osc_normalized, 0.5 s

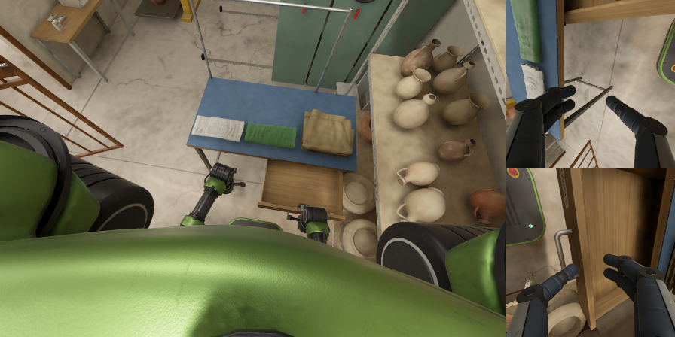R 253 -209 832, 49 0 -87, 87 0 49, 37, tips 0 -28 146, 12 27 147, -12 26 147. L 364 164 883, 54 0 -84, -84 0 -54, 44, tips 0 31 146, 12 -30 147, -12 -30 146. Base. Camera 85 9 1800, 35 6 -93, 16 -99 0

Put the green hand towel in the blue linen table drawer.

[0.364, 0.246, 0.143, -0.001, 0.132, -0.003, 0.34, 0.000, -0.010, 0.000, 0.000, 0.012, 0.000, 0.000, 0.006, 0.000, 0.163, 0.002, -0.016, -0.001, 0.136, -0.002, 0.28, 0.000, 0.008, 0.000, 0.000, -0.008, 0.000, 0.000, -0.007, 0.000, 0.000, 0.000, 0.000]
